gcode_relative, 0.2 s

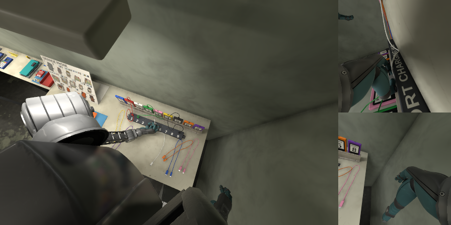R 253 -266 258, -1 0 -100, 100 0 -1, 96, tips 15 -12 123, 21 106 124, 4 106 125, -13 107 122. L 238 285 43, 86 42 -30, -46 88 -9, 1, tips 13 -39 105, 18 -64 109, 7 -45 63, -10 -43 56. Base. Camera 192 42 972, 19 25 -95, 80 -59 0

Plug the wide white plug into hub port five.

T2 G91 G1 X0.3 Y0.1 Z-0.3 A-0.5 B0.6 C1.3 S0.0
T2 M100 (index) 0.6 1.0 -0.7
